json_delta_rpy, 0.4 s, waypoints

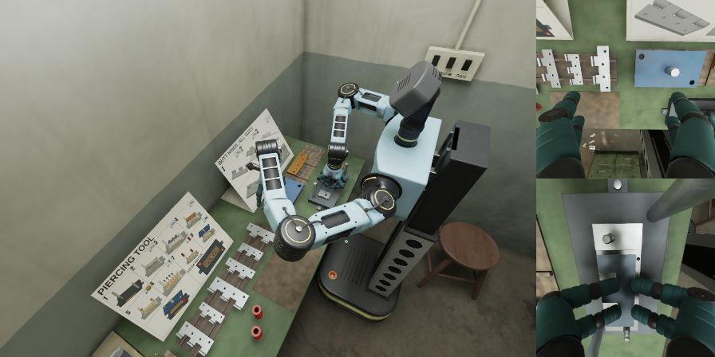R 273 -42 42, 0 0 -100, -100 1 0, 10, tips 19 -13 109, 19 14 109, -19 14 108, -19 -13 109. L 424 237 221, 0 0 -100, 0 -100 0, 112, tips 19 66 131, 19 -66 131, -19 -66 131, -19 66 131. Base. Camera 84 742 1002, 37 -54 -75, -87 -49 -8

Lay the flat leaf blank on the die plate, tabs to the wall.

{"right": {"position": {"x": -0.4, "y": 0.5, "z": -3.2}, "rotation": {"roll": 1.6, "pitch": -0.2, "yaw": 0.0}, "grip": 0.00, "thumb": {"thumb_x": 0.0, "thumb_y": 3.0, "thumb_z": -1.7}, "index": {"index_x": 0.0, "index_y": -4.8, "index_z": -2.8}, "middle": {"middle_x": 0.0, "middle_y": -4.0, "middle_z": -2.5}, "ring": {"ring_x": 0.0, "ring_y": 3.9, "ring_z": -2.5}}, "left": {"position": {"x": -0.1, "y": 0.1, "z": 0.0}}, "base": {"forward": -0.2, "left": 0.2, "turn_left": 0.0}}
